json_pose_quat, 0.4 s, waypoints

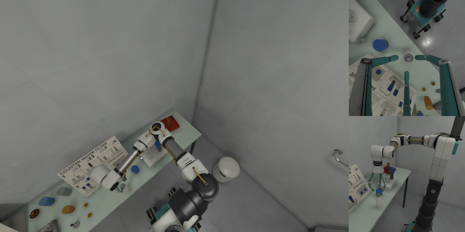R 396 146 961, 0 -1 -100, -34 94 -1, 55, tips 0 -34 199, 29 17 199, -30 17 199. Base. Camera 39 -49 1961, 47 -37 -80, -62 -79 0
{"arm": {"position": [0.396, 0.146, 0.961], "rotation": [0.001, -0.175, 0.985, -0.004], "gripper": 0.055, "thumb": [0.000, -0.034, 0.199], "index": [0.029, 0.017, 0.199], "middle": [-0.030, 0.017, 0.199]}, "base": [0.000, 0.000, 0.000]}

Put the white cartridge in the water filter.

{"arm": {"position": [0.390, 0.153, 0.947], "rotation": [0.001, -0.174, 0.985, -0.002], "gripper": 0.056, "thumb": [0.000, -0.034, 0.200]}}
